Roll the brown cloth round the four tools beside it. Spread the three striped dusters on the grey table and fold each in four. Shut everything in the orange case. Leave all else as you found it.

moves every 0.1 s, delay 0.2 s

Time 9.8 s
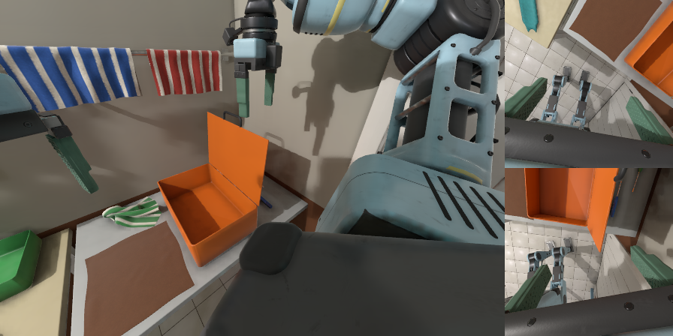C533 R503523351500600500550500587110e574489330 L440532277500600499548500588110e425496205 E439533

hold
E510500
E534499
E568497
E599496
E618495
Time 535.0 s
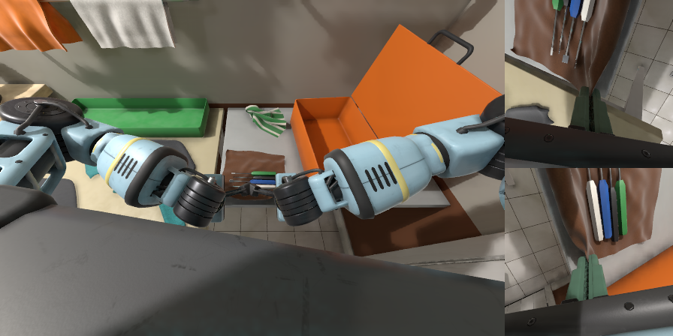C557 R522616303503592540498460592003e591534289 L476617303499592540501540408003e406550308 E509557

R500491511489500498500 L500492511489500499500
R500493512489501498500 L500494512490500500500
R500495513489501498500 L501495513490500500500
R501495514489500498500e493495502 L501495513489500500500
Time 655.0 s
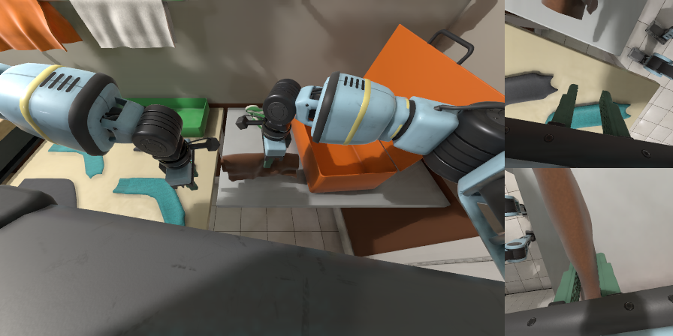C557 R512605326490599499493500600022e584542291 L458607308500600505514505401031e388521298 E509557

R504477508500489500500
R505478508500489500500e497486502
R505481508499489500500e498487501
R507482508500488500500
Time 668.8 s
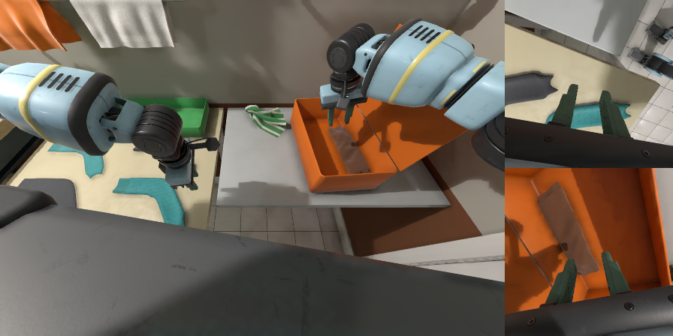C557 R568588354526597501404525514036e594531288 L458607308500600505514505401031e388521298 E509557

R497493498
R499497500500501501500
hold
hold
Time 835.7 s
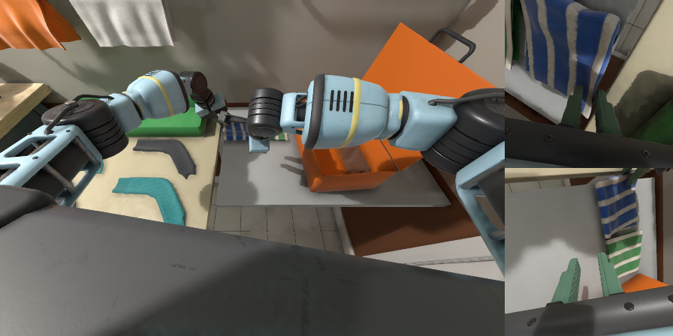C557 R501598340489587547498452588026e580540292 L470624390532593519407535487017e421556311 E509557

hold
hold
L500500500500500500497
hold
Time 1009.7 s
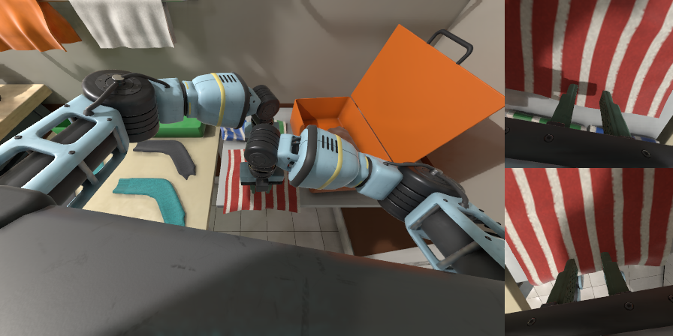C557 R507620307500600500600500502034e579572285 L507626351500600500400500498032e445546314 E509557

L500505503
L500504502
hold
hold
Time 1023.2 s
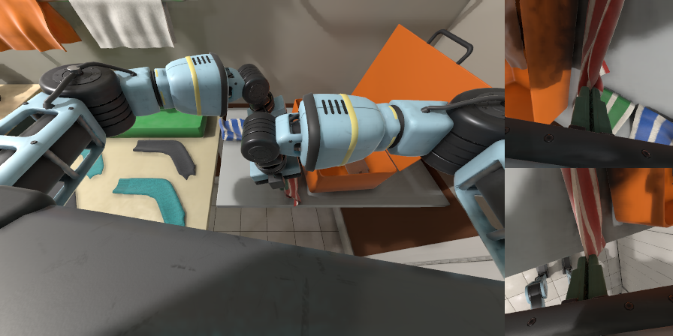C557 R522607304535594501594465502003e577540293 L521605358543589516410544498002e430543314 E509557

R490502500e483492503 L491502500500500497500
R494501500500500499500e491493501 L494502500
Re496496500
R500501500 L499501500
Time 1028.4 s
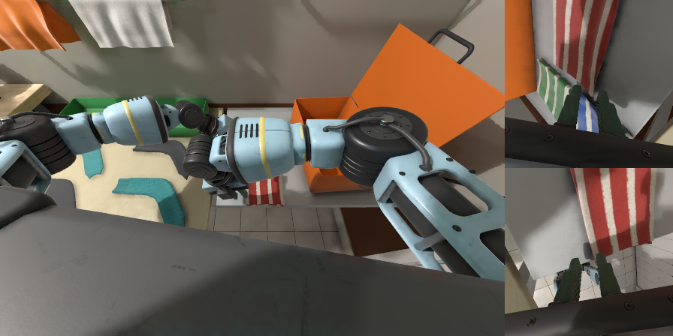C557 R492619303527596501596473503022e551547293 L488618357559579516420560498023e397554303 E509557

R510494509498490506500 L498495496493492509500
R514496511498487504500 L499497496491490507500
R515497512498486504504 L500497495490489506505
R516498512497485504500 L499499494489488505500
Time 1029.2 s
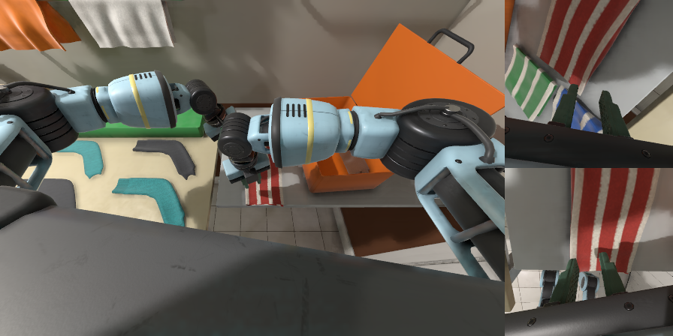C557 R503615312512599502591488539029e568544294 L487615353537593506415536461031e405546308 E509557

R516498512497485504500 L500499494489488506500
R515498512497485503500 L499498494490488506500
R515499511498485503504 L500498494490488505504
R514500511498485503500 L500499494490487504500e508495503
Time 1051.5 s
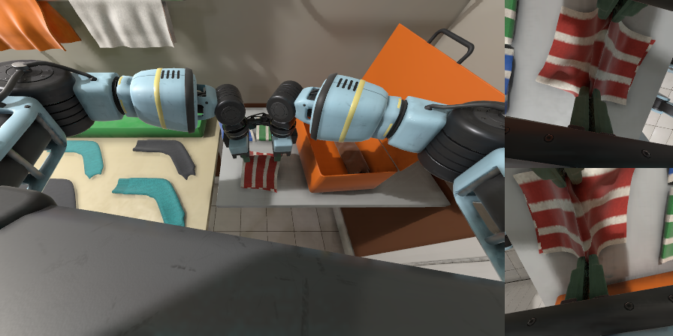C557 R520610335502600500497500600004e581542292 L495611335517599500502499400003e415538312 E509557

R495481515 L495481515e497492499
R494483517 L494483518e500493500
R494482519500500500500 L494482520e501491500
R494485518 L495485519500500499500
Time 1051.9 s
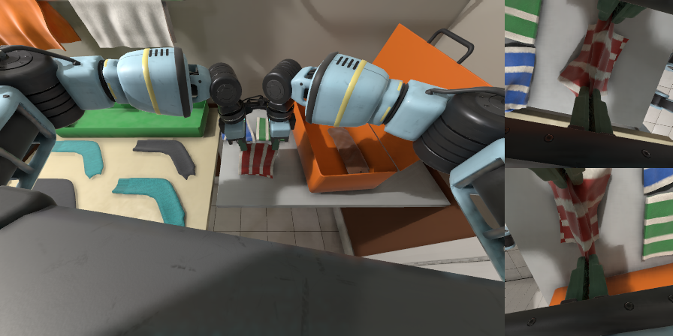C557 R518601341502600500497500600004e576538293 L492602341517599500502499400003e414534312 E509557

R494487519 L495487519
R496493518501500500500 L496493519501500500500
R497498518502500500500 L498497518503500500500
R498502517503500500500 L498502517503500500500
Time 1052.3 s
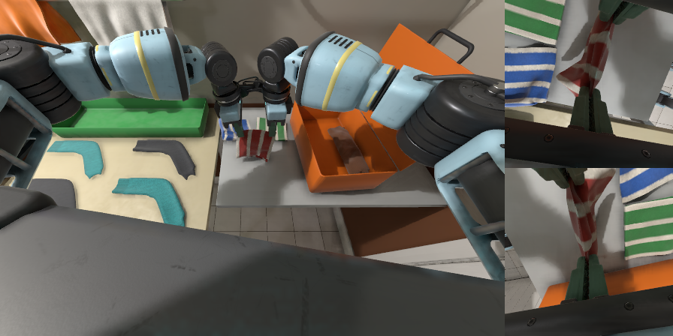C557 R516596349502600500497500600004e568536294 L490597350518598500502500400003e415532312 E509557

R499504515503500500500 L499504515503500500500
R500504512503500500500 L499504512
R499503507 L499502508
R500502503 L500501504501500500500
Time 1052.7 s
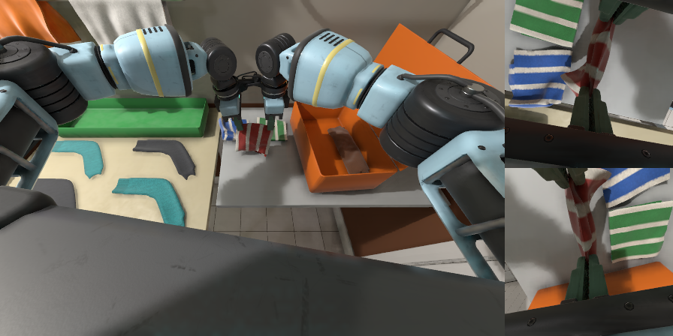C557 R515597356502600504497496600004e563537295 L490598356518598504502503400003e417534312 E509557

R500501501
hold
hold
hold
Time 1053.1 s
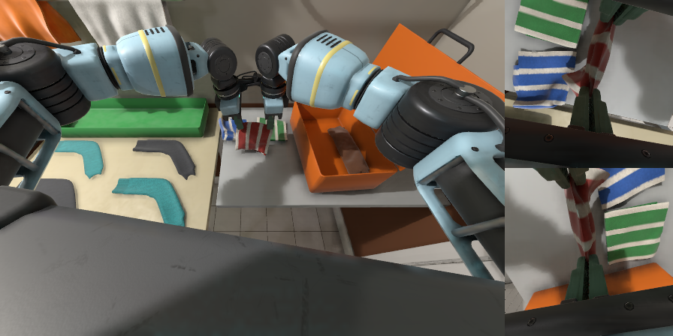C557 R515597357502600505497495600004e562538295 L490598357518598504502504400003e417534313 E509557

hold
hold
hold
hold
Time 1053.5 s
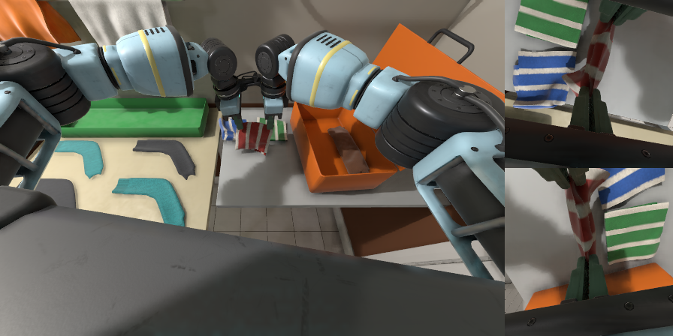C557 R515597357502600505497495600004e562538295 L490598357518598504502504400003e417534313 E509557

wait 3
R500501499 L500501499
R500502498501501500500 L500502498501500500500
R500505497503501500500e509497500 L500503496502500500500
R500506496504500500500 L500504494503500500500
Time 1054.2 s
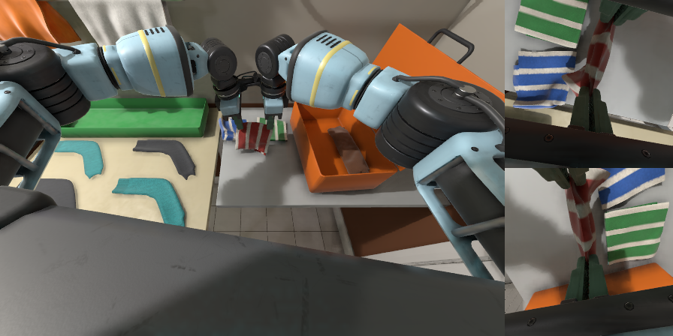C557 R515598357502600505497495600004e562538295 L490599357518598505502504400003e417534312 E509557

R500506494504500500500 L499504494505500500500
R500506493504500500500 L500505492505500500500
R500506491505500500500 L500505490505500500500e493495498
R500505489506500501500 L500506489506500500500
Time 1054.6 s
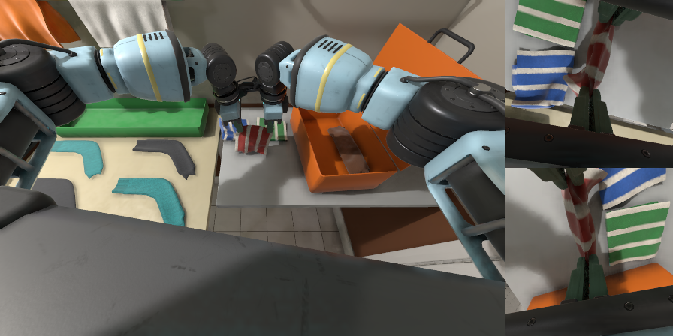C557 R515600354502599510498490599004e568537294 L490600355518598510502510401003e414534312 E509557

R501505488507500501500 L500505488507500500500
R501504489507500500500 L500505488507500500500
R500505489507500500500 L500505488507500501500
R500505488507500500500 L500506487507500501500
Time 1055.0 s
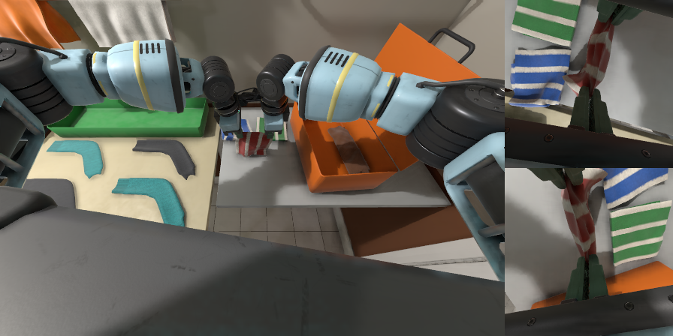C557 R515602349501598519498481598004e576537293 L490602349518597519502519402003e410532311 E509557

R500506488507500500500 L501506487507500500500
R501506488508500500500 L500506487507500500500
R500506487508500500500 L500507486507500500500
R500506487508500500500 L500507486507500500500
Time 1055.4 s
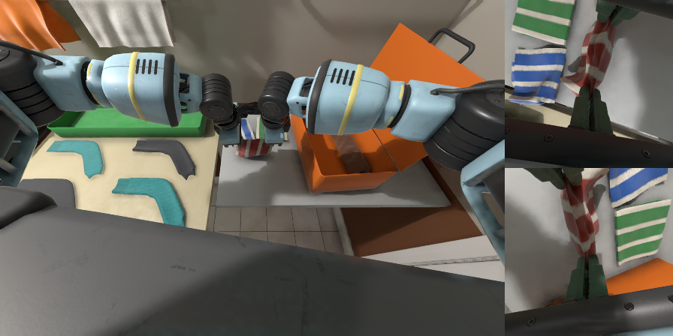C557 R515605344501596529498471596004e581537292 L490605344517594530502530405003e408533310 E509557

R500506488507500500500 L500506487507500500500
R501506488506501500500 L500506489507500500500
R500504491505500500500e503498499 L500504491505500500500
R500503495504500500500 L500503494503500501500
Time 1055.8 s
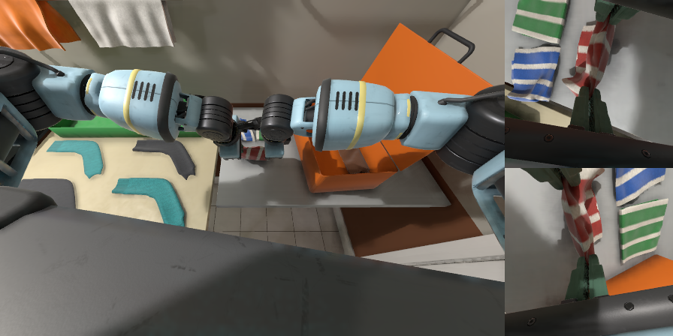C557 R515608338501592540498460592004e585538291 L490607338517590540502540408003e408535310 E509557

R500501498
R500501499
L500500500
hold
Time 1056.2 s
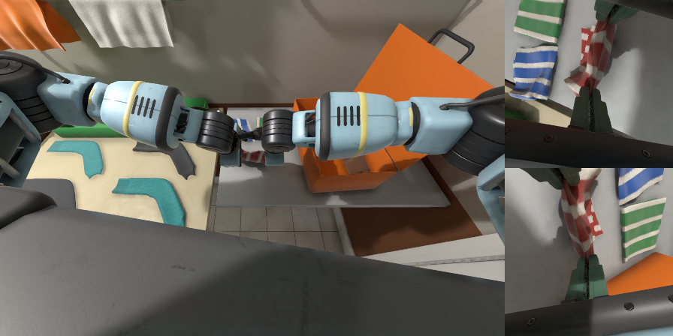C557 R515609336501590543499457590004e585537291 L490609336516589543502543410003e408536310 E509557

L500500499
R500501498501500500500 L500501498501500500500
R500503496502500500500 L500503496502500500500
R500506493504500500500 L500506493504500500500
R501507491505500500500 L501508490505500500500
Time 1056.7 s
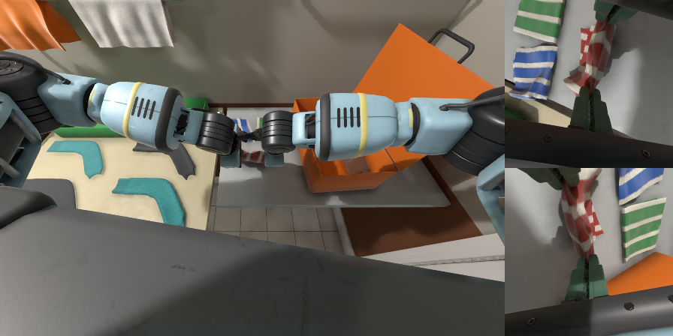C557 R515609335501589545499455589004e585538291 L490609335517588544501545411003e408536310 E509557

R501508489506500500500 L501509488506500500500
R500509488507500500500 L501509488507500500500
R500510488507500500500 L500509487506500500500
R500509489507500500500 L500509487506500500500e506509501
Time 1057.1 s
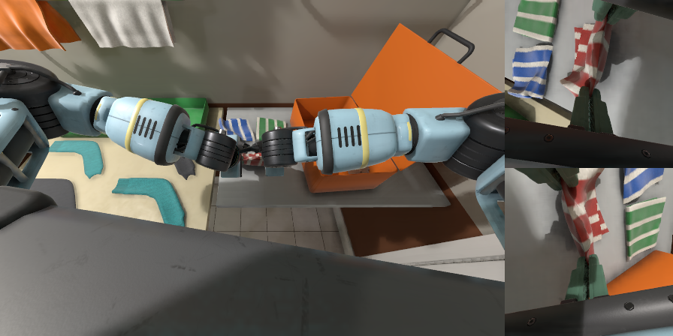C557 R516613330501585552499448585004e586541291 L490613330517584552502552415003e410540310 E509557

R501509489506500500500 L501509488507500500500e507509502
R500509489506500500500 L501510488507500500500
R501509489507500500500 L500510489506500500500
R500508490507500500500 L500509490506500500500
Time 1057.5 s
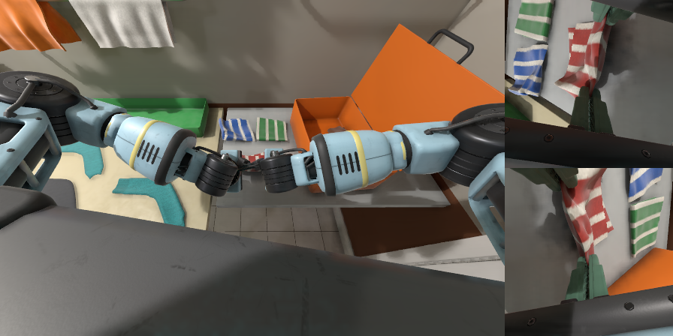C557 R516617325501580560499440580004e586545290 L490617325517579560502560420003e412545311 E509557

R500509489506500500500 L500509490506500500500
R500509490506500500500 L500509490506500500500
R500509490506500500500 L501508490506500500500
R500507491505500500500 L500507491505500500500
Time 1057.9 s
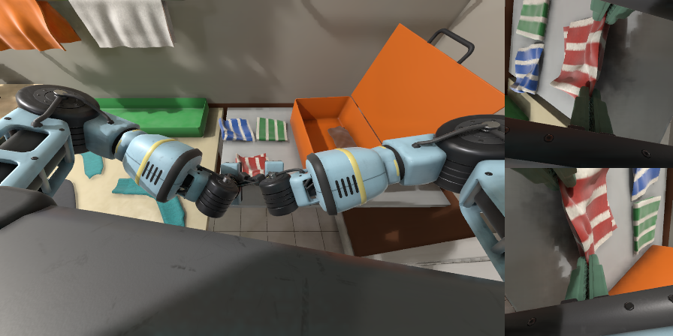C557 R516621321501574567499433574004e585550290 L490621321517573566502567426003e416551311 E509557

R500506492504500500500 L500506492503500500500
R500505494 L500506494502500500500
R500504496502500500500 L500505496502500500500
R500503497 L500503497
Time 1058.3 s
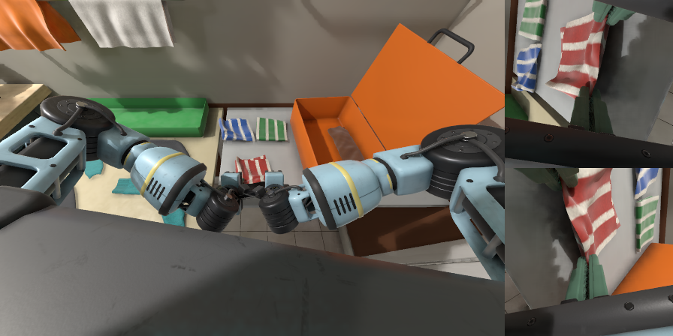C557 R516623317501570571499429570004e584553289 L491624317517569570502571429003e418556311 E509557

hold
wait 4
L500499500
hold
hold
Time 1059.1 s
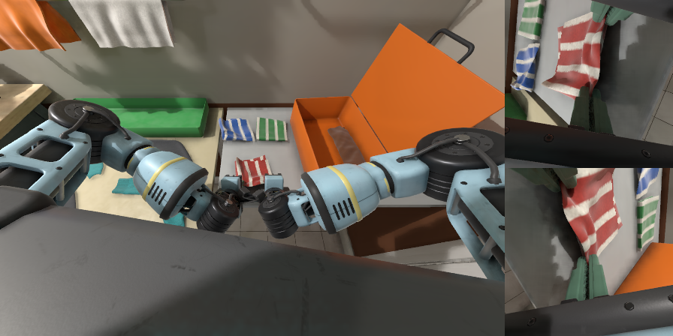C557 R516624317501570572499428570004e584554289 L491624316517568571502572430003e419557310 E509557

hold
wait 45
R500499500500500500510 L500500500500500500505
R500499500500500500505 L500499500
R500498500 L500498500500500501506
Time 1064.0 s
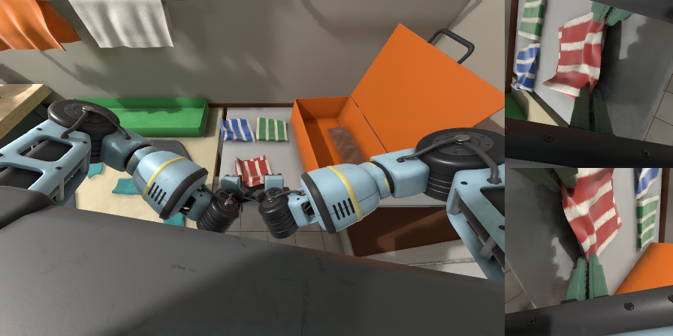C557 R516624317501570572499428570012e584554289 L491624316517568571502572430007e419557310 E509557

R500498500500500500506 L500497500
R500498499500500500510 L501497500500500500504
R500498498 L500498498e503497501
R500498495 L500498495
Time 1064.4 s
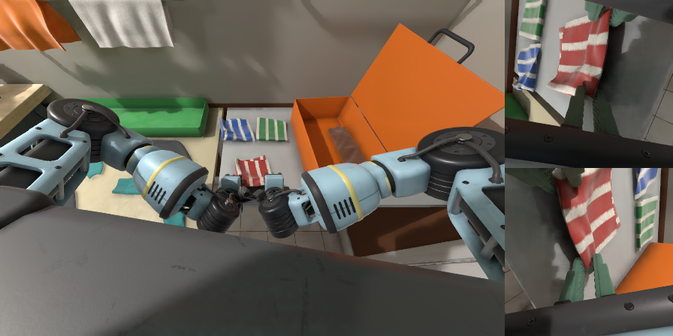C557 R516623316501570572499428570018e584554289 L491623316516569571501572430017e419556311 E509557

R500497492 L501497492
R500497490 L500497490
R500497489e499497501 L500497489
R500496488499500500503 L500496488499500500503
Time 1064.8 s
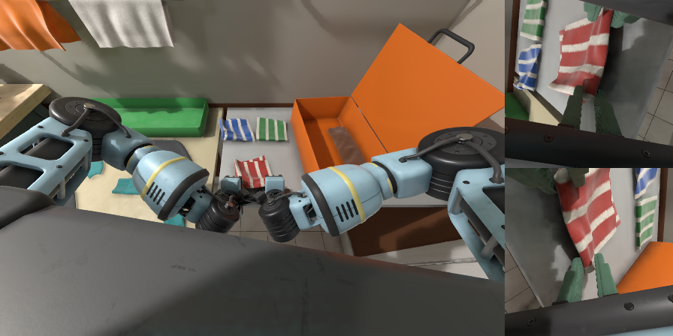C557 R516622313501570572499428570018e584554289 L491622313517569571501572430017e420556311 E509557

R501494489497500499500 L500494488497500500500
R500493489496500500500 L499492490495500500500
R500491491495500500500 L497489492493500500500
R499491493495500500504 L494487495492500500500
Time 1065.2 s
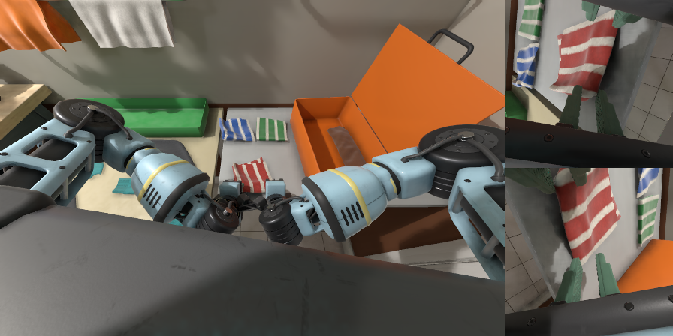C557 R516620309501572569498431572021e584552290 L491620308517571568501569427020e420556311 E509557

R497493496 L489485498490500500500
R496496498498500500500 L485484500488500499503
R495496499 L482482502488500499500e466473493
R495497499499500500503 L482482502488500499500
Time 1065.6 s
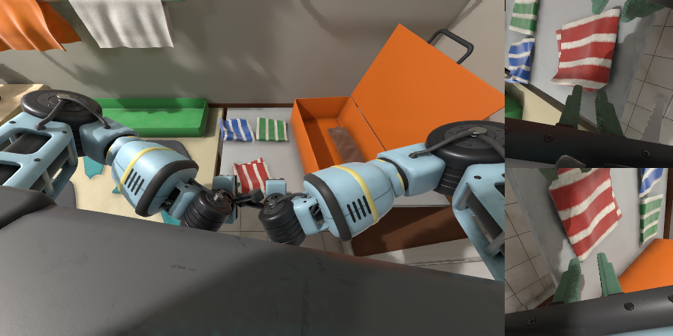C557 R515617306501576566498434576025e584551290 L486613307517581557502557418023e411549310 E509557

R496497499499500500500 L483483502488501499500
R497497499 L485485502489501499500
R497498499 L489489501492500500500
L493494500495500500500
